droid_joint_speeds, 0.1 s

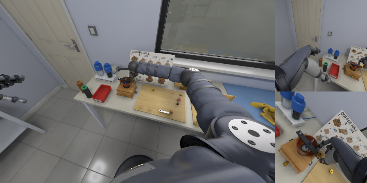R joints 71 37 -79 82 41 -72 71, 670 -227 160, 0 1 -100, 94 -34 0, 9, tips 0 30 125, 30 64 126, 7 45 70, -10 42 61, -22 41 56. L joints 21 55 9 115 79 -62 39, 542 296 401, 28 -70 -65, -95 -12 -28, 96, tips 15 12 123, 21 -106 124, 4 -106 125, -13 -107 122, -28 -104 102. Torso joints 784. Base. Head -24 49. Camera 122 -32 672, 60 -27 -75, -41 -91 0

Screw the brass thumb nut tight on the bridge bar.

[0.00, 0.00, 0.00, 0.00, 0.00, 0.00, 0.00, 1.00, 0.034, 0.038, -0.001, -0.023, -0.035, -0.011, 0.000, 0.000, 0.000, 0.000, 0.000, 0.000, 0.000, 0.000, 0.000, 0.00, 0.00, 0.00, 0.00, 0.00, 0.00, 0.00, 0.00, 0.000, 0.000, 0.000, 0.000, 0.000, 0.000, 0.000, 0.000, 0.000, 0.000, 0.000, 0.000, 0.000, 0.000, 0.000, 0.000, 0.000, 0.000, 0.00, 0.00, 0.00]
